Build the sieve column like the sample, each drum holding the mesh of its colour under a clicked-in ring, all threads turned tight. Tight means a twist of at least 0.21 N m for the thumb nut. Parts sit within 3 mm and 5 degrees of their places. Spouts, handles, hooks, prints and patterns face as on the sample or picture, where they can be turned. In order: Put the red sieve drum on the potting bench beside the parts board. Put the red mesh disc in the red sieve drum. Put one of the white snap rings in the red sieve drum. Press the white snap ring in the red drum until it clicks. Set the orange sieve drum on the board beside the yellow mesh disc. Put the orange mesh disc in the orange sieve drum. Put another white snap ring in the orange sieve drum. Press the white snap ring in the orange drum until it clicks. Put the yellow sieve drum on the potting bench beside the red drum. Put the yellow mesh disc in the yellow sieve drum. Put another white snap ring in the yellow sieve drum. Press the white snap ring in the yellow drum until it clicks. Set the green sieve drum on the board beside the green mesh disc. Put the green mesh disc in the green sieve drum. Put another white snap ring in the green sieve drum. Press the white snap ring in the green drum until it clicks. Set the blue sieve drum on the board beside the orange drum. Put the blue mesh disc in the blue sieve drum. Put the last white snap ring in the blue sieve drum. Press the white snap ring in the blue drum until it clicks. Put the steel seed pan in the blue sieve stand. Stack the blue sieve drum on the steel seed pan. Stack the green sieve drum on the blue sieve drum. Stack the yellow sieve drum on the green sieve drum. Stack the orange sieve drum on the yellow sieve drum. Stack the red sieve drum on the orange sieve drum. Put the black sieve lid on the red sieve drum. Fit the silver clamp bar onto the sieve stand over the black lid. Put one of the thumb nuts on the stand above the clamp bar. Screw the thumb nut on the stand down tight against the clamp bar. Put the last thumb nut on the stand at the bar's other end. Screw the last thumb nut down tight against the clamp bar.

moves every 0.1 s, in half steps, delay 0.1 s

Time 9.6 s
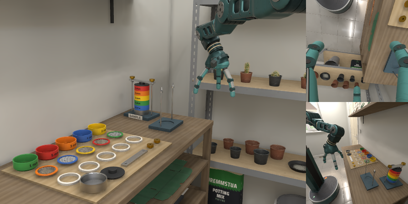C514 R565572575500600500435500576148t500416653i573542653m427542653e565494527

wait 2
R497502503501494502500
R490504509503486503500
R484508515504478505500
R478508517504470505500e488546493
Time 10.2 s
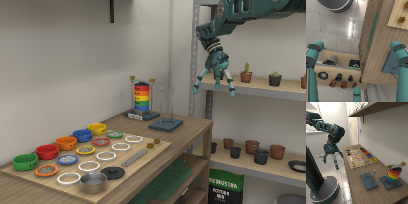C514 R564572576499600501432499573148t500416653i573542653m427542653e565494527

R474510518504462505500e485554486
R472510517504456505500e484552482
R474510512504454505500e486560481
R475506508505452503500
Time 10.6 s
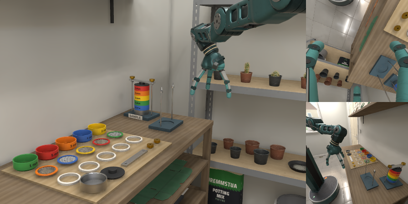C514 R559574580494600502415494553148t500416653i573542653m427542653e562504525

R479504500504450499500
R483502493501450498500
R486500490501454496500
R492498486500458494500
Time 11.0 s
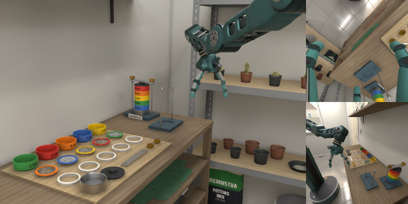C514 R555575580493600502402493520148t500416653i573542653m427542653e559518519

R495498483500464492500
R499496482498470492500
R502496485498478494500
R502498491499486496500
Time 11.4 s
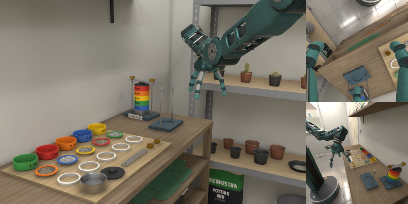C514 R554574577498600500400498493148t500416653i573542653m427542653e558527514

R501500496
hold
hold
hold
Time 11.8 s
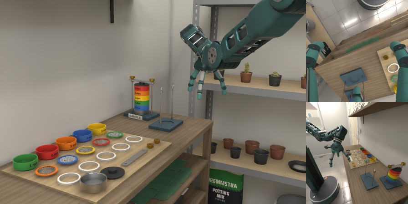C514 R554574576500600499401500487148t500416653i573542653m427542653e557529512

R482498497500496500500t500505500i495497500m505497500
R462496493500492500500t500511500i491495500m509495500
R438494488500482500500t500512500i490494500m510494500
R422492484500470500500t500509500i491495500m509495500
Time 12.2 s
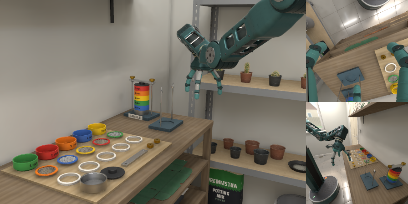C514 R549573575500600499401500483136t500424653i566538653m434538653e556529512

R418490483500464500500t500506500i491495500m509495500
R423492481500462500500t500505500i491495500m509495500
R431492479501462502500t500505500i491495500m509495500
R438494475501460502500t500506500i491495500m509495500
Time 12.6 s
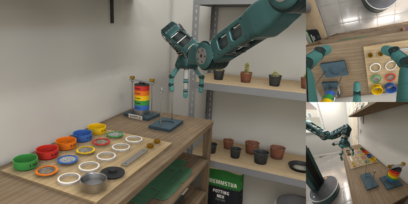C514 R532572571501600499409500458114t500432653i555532653m445532653e547529508

R444494473500460500500t500507500i497498500m503498500
R447494470500462500500t500508500i496498500m504498500
R451494469500462500500t500508500i497498500m503498500
R454494466500462500500t500501500i493496500m507496500
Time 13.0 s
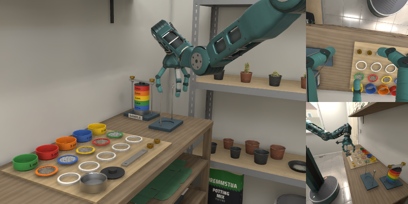C514 R521570565500600500425500434099t500441653i549528653m451529653e542533503

R457494463501462502500t500517499i473485495m527485495
R461494462501462502500t500501500i500500499m500500499
R463494459500460500500t500501500i501501500m499501500
R464494459500460500500i514508502m487508502
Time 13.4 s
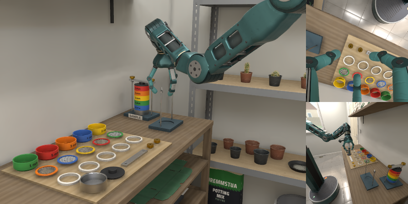C514 R512569558500600500446500416073t500450653i536521651m464521651e540538496

R468496455500462500500
R470494455498462501500
R473496454498462501500
R472494454500462500500
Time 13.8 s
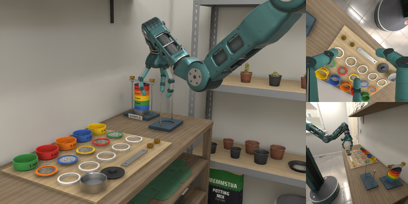C514 R505568549500600500472500404091t500446653i547527653m454527653e539542490

R473496452500462500500
R470494450500462500500
R470494449498462501500
R468494449498462501500
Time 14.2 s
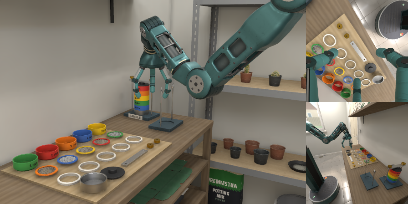C514 R499567538500600501500501400091t500446653i547527653m454527653e538546484

R467496447500460500500
R467494445500462500500
R465494440498462501500
R462492436498462501500
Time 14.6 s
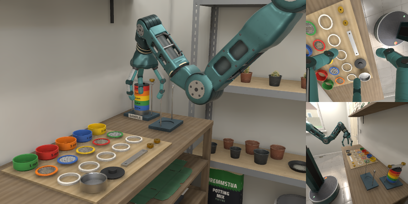C514 R492565527501600500528500404091t500446653i547527653m454527653e537549479

R458492431500462500500
R458492429500466500500
R465494440498476501500
R475494458498488501500
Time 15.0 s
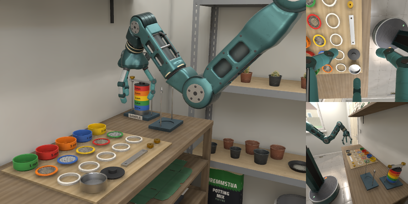C514 R482564511500600500553500415091t500446653i547527653m454527653e534550471

R487498479
R496500493500498500500
hold
hold
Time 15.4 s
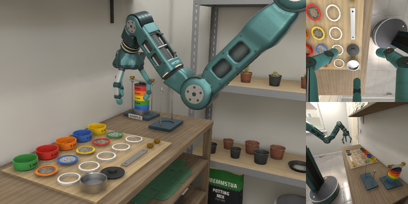C514 R481563509501600500555500416091t500446653i547527653m454527653e533550470

B500500499
B500500491
B500500476
R501500502 B500500458
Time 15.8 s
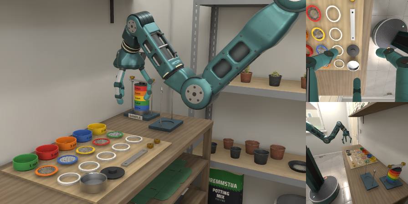C514 R482563510501600500553500415091t500446653i547527653m454527653e533550470

R504500505 B500500444
B500500434
B500500429
B500500430
